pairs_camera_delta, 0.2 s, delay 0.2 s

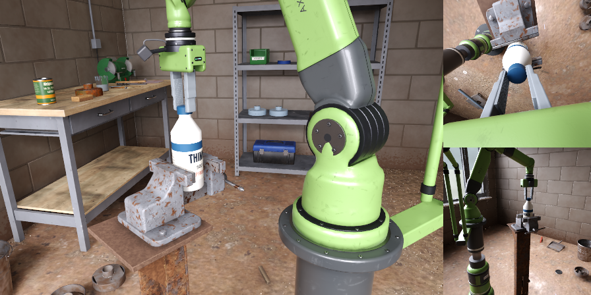R -83 -82 718, 2 95 30, -68 -20 70, 33. Camera 1193, -3 -95 -30

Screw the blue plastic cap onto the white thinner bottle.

position x=+1 y=+0 z=+1 rotation rx=+0.9 ry=+29.8 rz=+8.8 grip=-33
